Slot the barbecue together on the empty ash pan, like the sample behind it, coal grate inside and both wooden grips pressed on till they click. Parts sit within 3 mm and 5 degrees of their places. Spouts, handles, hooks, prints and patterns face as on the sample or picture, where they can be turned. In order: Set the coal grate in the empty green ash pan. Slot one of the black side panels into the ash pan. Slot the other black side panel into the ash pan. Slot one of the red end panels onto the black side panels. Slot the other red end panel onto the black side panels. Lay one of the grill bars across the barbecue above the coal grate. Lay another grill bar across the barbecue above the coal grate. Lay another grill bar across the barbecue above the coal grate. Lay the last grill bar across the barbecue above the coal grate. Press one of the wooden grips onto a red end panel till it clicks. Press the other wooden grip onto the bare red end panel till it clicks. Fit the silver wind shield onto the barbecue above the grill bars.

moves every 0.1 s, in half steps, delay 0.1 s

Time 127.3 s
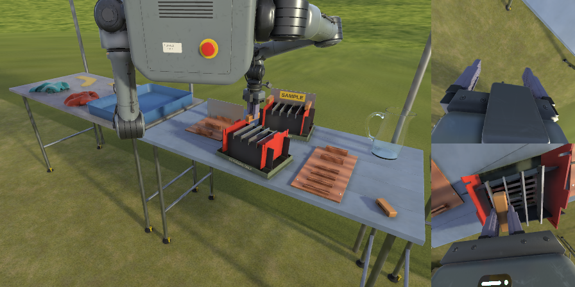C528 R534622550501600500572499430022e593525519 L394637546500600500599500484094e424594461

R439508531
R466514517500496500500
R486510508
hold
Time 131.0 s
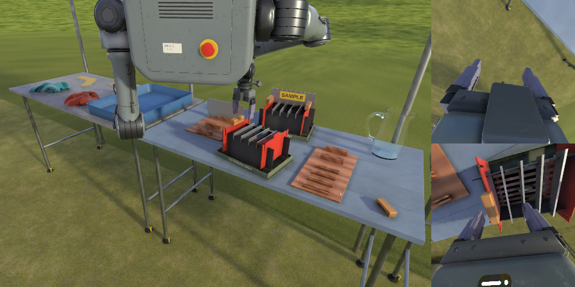C528 R534620546498600499570500429094e598524515 L394637546500600500599500484094e424594462

R582494430496512505500
R581494432496512505500
R581494432495510502500
R582496430495510502500e562482408
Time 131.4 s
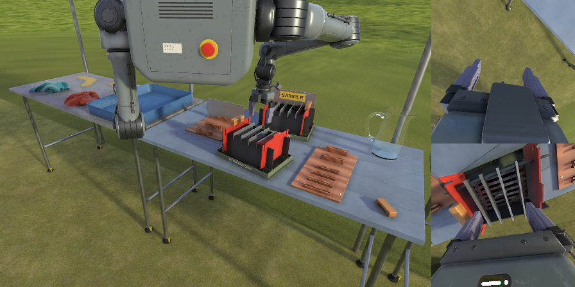C528 R552618531495600497564501423094e616522497 L394637546500600500599500484094e424594462

R582498430497512503500e560480397
R583498433498514506500e553480387
R583500433496514505500
R580498434497512503500
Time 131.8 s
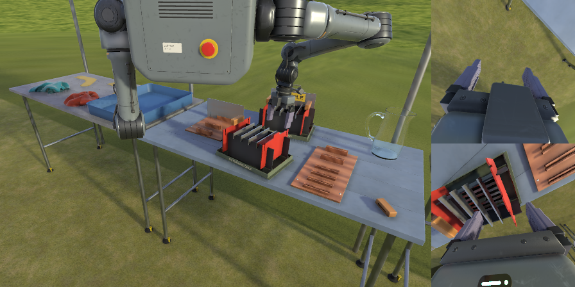C528 R571618516492600495556501417094e628518473 L394637546500600500599500484094e424594462

R581500432499512504500
R581502432498512506500
R582502430496512505500
R583500433497512503500
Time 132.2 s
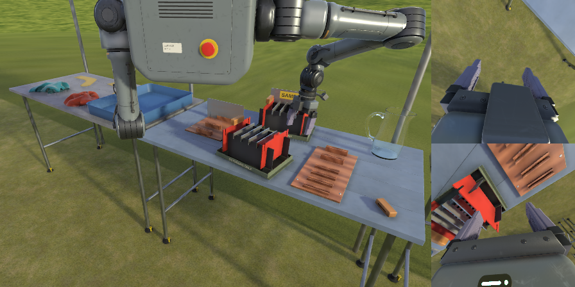C528 R589618501488599494548501412094e631514448 L394637546500600500599500484094e424594462

R583500433499514504500
R583500433499514504500
R581500432497512503500
R580502434496512505500e483490436
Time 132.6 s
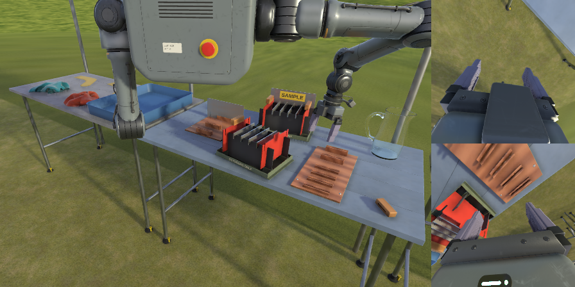C528 R607618487484599494539501408094e628509428 L394637546500600500599500484094e424594462

R580508434498512506500e483494444
R580518434499514504500
R578530435499514504500
R575544438499512504500
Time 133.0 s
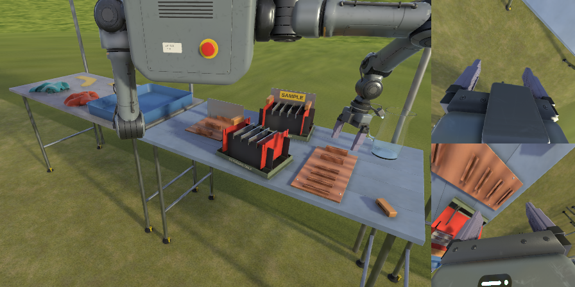C528 R625621472480598494530501405094e625508419 L393637546500600500599500484094e424594462

R571554443499512504500
R565562447499512504500
R561566450499512504500
R562568449499512504500
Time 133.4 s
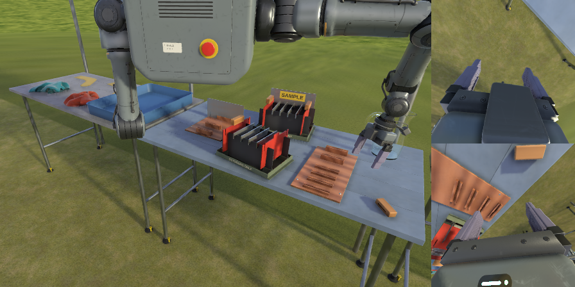C528 R641635459475597495520500402094e628510425 L393637546500600500599500484094e424594462

R564568449499512504500
R563564451499512502500
R560562454499512502500
R547552460499510502500e499550553
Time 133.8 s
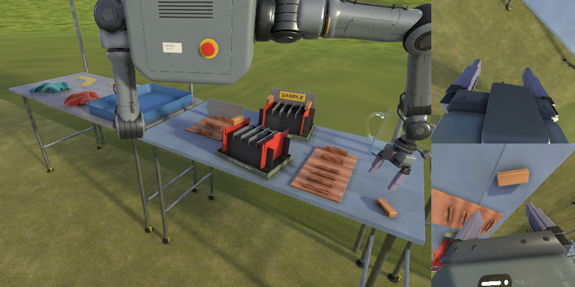C528 R655649448471596497510500401094e630518441 L394637546500600500599500484094e424594462

R532536471499506502500e495548524
R519524479
R508512490500502500500
hold
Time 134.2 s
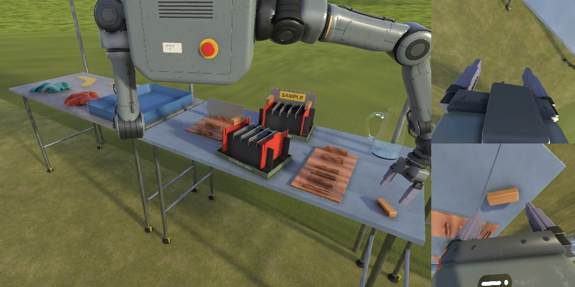C528 R660655444470595497508500400094e630525444 L393637546500600500599500484094e424594462

hold
hold
R500506500e501504498 L500506500e500506500
R500516500e501514498 L500516500e500516500
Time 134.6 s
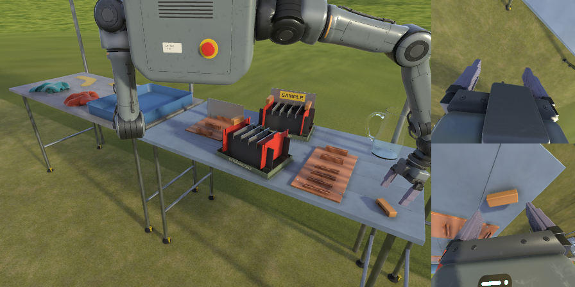C528 R660655444470595498508500400094e630525444 L393638546500600500599500484094e424594462

R500522500e500522500 L500522500e500524500
R500518500e500516500 L500518500e500520500
hold
L500500500
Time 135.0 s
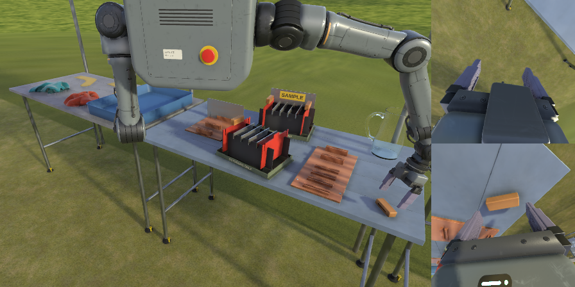C528 R660659444470595497508500400094e630529444 L394641546500600500599500484094e424598462

hold
hold
R496514500
R492530499501500498500
R494542500
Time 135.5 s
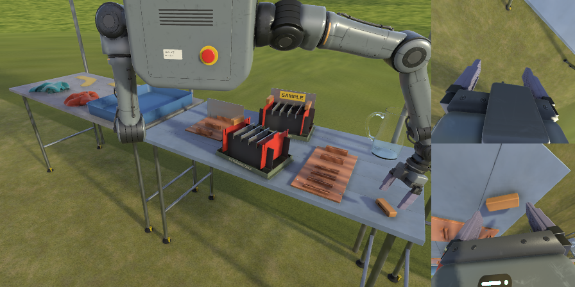C528 R659661444470595498508500400094e629531445 L394641546500600500599500484094e424598462

R498544499
R500538500
R500528500
R500514500
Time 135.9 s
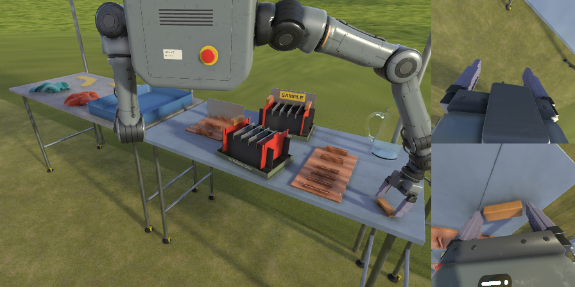C528 R659669444471596498508500400094e627540447 L393641546500600500599500484094e424598462

R500504500
hold
R502500501500500500460
R500500500500500500460
R500500500500500500460
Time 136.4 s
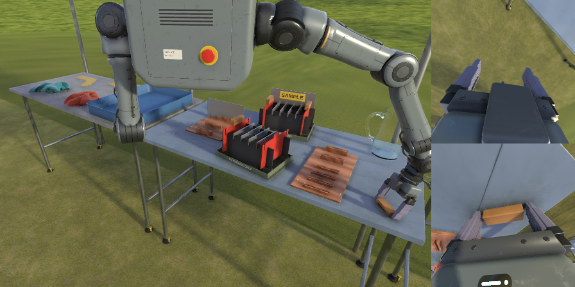C528 R659670444471596498508500400094e627541448 L394641546500600500599500484094e424598462

R500500500
R500500500500500500460
R500500500500500500490
R500500500500500500490
R500500500500500500490
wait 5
R497484503
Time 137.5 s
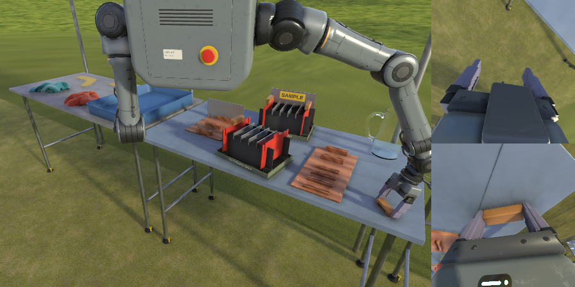C528 R659670444471596498508500400081e627541448 L394641546500600500599500484094e424598462

R493468506501498498500
R490466509503488493500
R484472515505478487500
R474470522508474484500
